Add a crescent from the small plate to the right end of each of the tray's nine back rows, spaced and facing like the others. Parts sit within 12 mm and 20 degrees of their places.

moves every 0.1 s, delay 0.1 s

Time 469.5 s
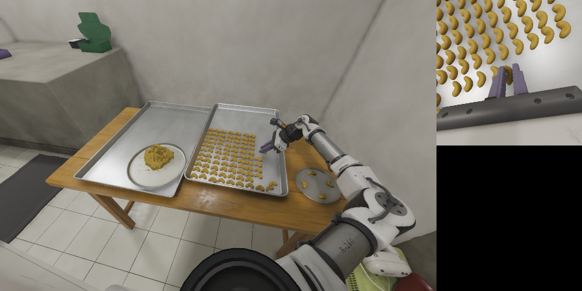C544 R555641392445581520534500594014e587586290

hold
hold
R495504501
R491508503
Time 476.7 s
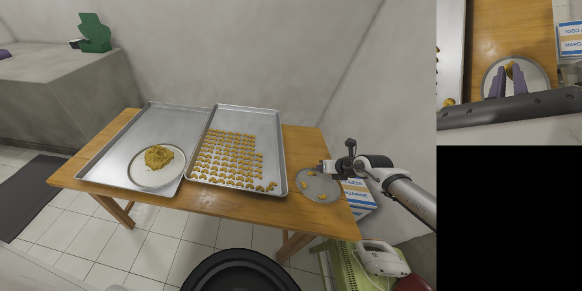C544 R608632360505579561600499492014e595558239

R472499521500523500500e496484536
R471499523500524500500e500503535
R469500526501527500500e500511543
R463500530501532500500e495513560
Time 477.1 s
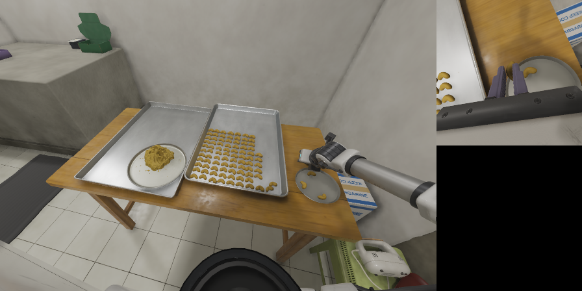C544 R597632369524579557593499463014e593549254

R457499534500536500500e487512576
R454499535500537499500e476513586
R454501534500538499500e466514587
R454504534500538500500
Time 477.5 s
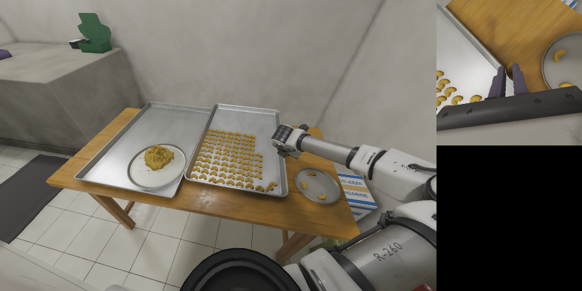C544 R580632382547578541566500425014e588554282

R456507533499538500500
R459513529499537500500
R464516524500535499500
R472518518500532499500
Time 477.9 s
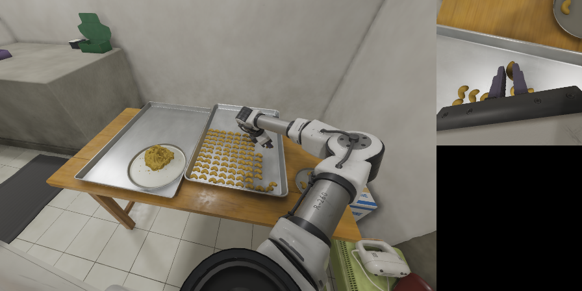C544 R562635396561578511518500402014e569563314

R480516513500525500500
R488512508500517500500
R494506504500510500500
hold
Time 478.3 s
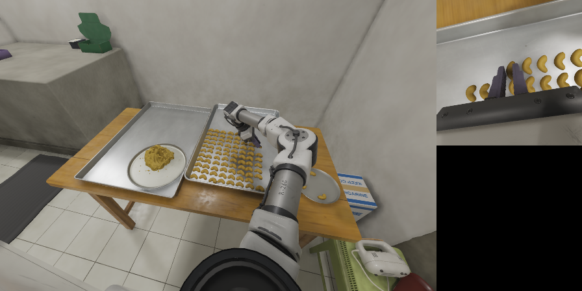C544 R553642402561578487479499402014e550574329

R500500501
hold
hold
R505503499
R510507498
